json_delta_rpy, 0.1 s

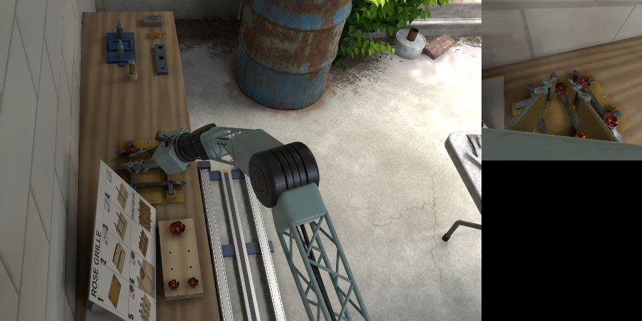R 1088 459 800, 37 64 -67, 87 -50 0, 29. Base. Camera -32 452 2185, 61 -20 -77, -17 -98 11

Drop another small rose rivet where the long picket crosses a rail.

{"arm": {"grip": 0.24}}
